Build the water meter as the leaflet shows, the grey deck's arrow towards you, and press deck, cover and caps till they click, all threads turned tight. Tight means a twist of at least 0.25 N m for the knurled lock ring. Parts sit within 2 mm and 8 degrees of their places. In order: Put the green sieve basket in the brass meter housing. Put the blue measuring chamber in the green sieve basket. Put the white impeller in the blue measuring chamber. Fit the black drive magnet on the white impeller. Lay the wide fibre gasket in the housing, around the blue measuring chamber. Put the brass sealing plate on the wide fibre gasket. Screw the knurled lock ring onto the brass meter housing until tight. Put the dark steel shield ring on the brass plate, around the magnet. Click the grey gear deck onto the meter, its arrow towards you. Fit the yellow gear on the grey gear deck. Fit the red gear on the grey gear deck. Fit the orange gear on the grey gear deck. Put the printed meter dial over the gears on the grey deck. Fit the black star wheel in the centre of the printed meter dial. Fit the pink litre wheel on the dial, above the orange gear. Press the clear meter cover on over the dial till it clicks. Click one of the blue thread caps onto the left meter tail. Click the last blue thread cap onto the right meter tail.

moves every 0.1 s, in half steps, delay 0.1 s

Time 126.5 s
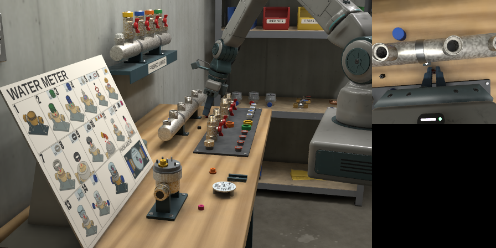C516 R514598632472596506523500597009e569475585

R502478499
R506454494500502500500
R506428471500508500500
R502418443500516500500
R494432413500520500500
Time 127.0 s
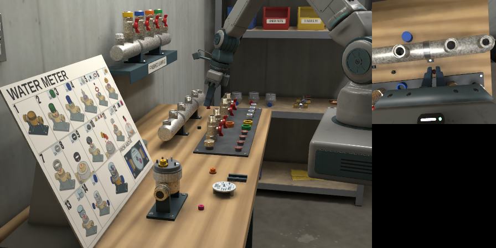C516 R515584626472596508528500596009e572465575

R488458391500520500500
R482480381500522500500
R479488380500524500500
R479490380500524500500
R481490379499526498500
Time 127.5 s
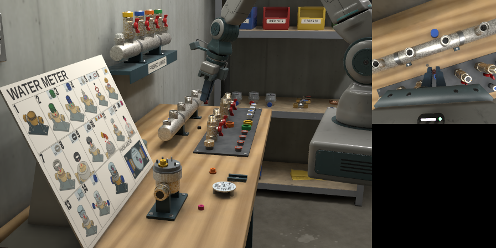C516 R510577595474595514548500588009e570455550

R482490381499528498500
R479490383502526499500
R480490385502526499500
R481490384500528500500
R480490382500528500500
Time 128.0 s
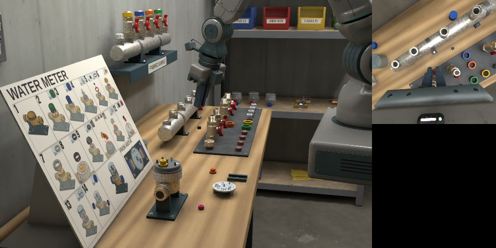C516 R505575561479596521570500571009e567452522

R478492379500530500500
R479492376500530500500
R479490376500530500500
R480490378500530500500
R480490378500528500500
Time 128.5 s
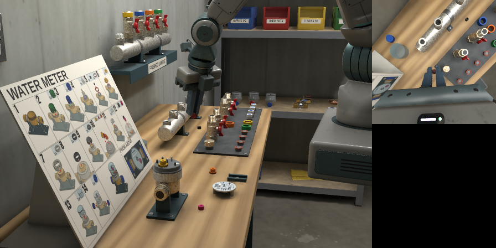C516 R500572531485596526586499551009e570457495

R480490378500528500500
R480490378498528501500
R480490378498528501500
R481490379500526500500
R480492378500524500500
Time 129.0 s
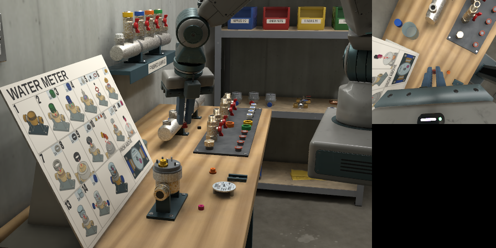C516 R495569498492596528596500528009e573466476

R480492378500524500500
R480490378500522500500
R481492379500520500500
R483498390498518501500
R484502408498514501500
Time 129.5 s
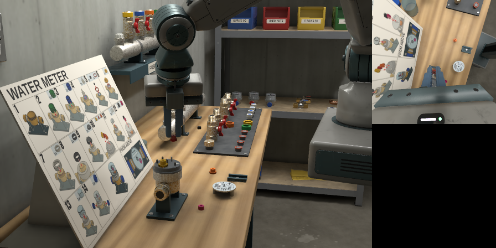C516 R490568466498595530600500508009e572478462

R490508439500508500500
R495516468500504500500
R498514489
R498506497
hold
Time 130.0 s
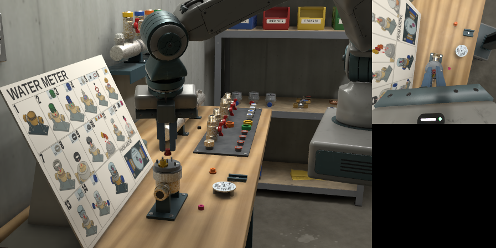C516 R488570457499595530600500504009e569484459

R500502500
hold
hold
hold
hold
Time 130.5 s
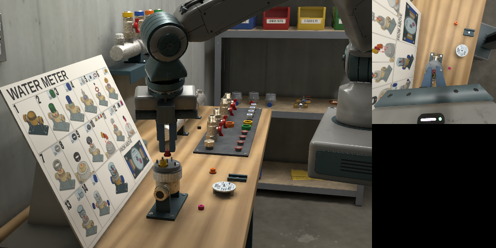C516 R488570457499596530600500504009e569484459

hold
hold
R498502501
R498506501
R500510500
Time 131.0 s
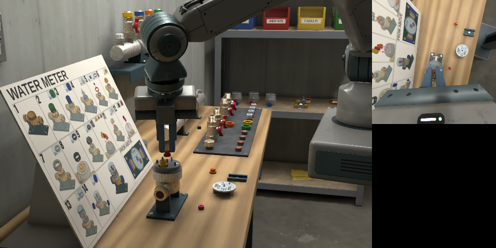C516 R488571457499596530600500504009e569484459

R501510502
R501510502
R500510500
R500510500
R500506500
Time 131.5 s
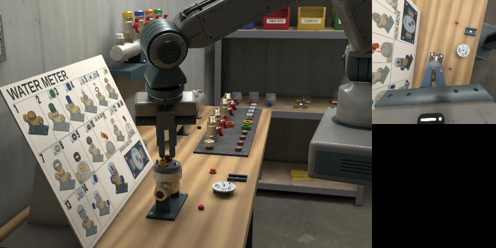C516 R488574457499596530600500504009e569486458

hold
R500500500
hold
hold
R500500500500500500506
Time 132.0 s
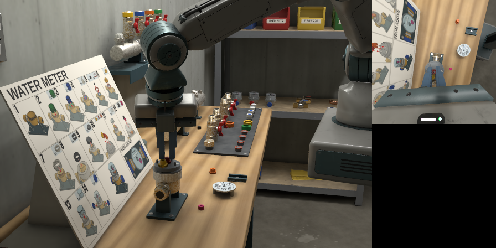C516 R488574457499596530600500504009e569486458

hold
hold
hold
hold
hold
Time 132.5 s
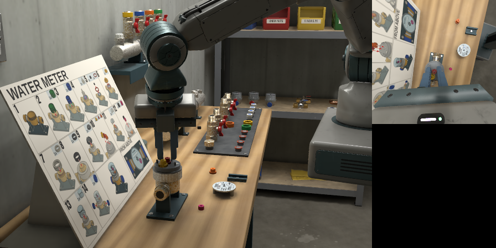C516 R488574457499596530600500504015e568486458

R505488509498496501500
R513480523496486500507
R530486552493468500500
R543504579489448497500
R551514588485436495500
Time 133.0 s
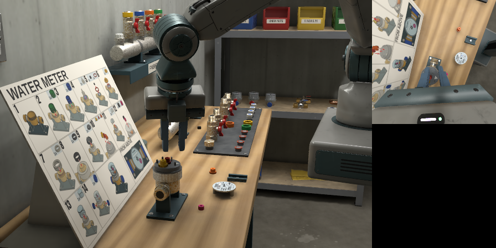C516 R495573469493597522594500533022e574473466

R552518586484430493500
R551518581486428492500
R550520579487428489500
R551526581490428487500
R550536579492428486500
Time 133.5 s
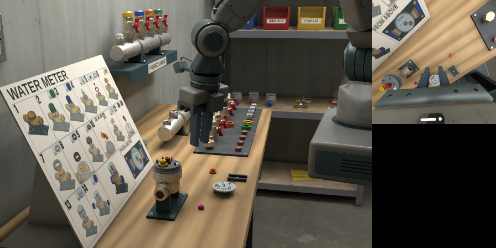C516 R507578489492600506560500580022e573457491

R542552566492436486500
R532562548495448487500
R518552527498468492500
R508534509500484496500e474516499
R504518502
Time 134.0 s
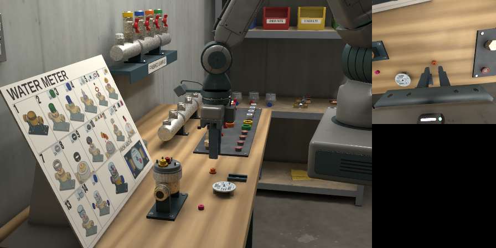C516 R514591500499600500524500597022e563459501

R500510500500498500500
R500504500500498500500
hold
hold
hold
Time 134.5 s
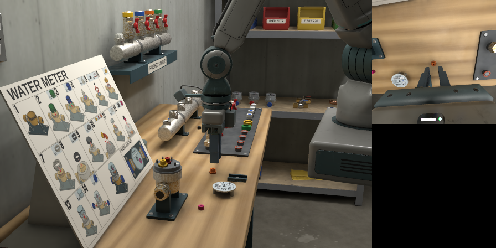C516 R514592500500600500522500598022e562460501

hold
R500506500
R499514498
R499522498500502500500
R500524500
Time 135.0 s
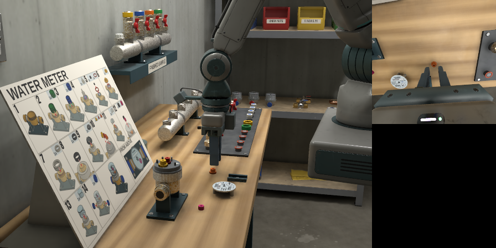C516 R514595500500600500523500597022e560461500

R499520503
R501514502
R500506500
hold
R500500500500500500487
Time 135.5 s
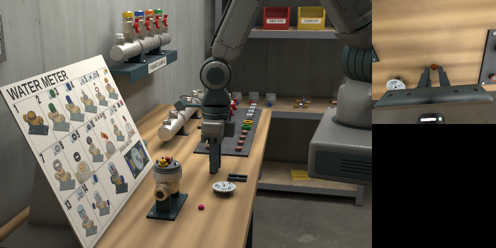C516 R514598500500600500523500597022e558463500

hold
hold
hold
hold
hold
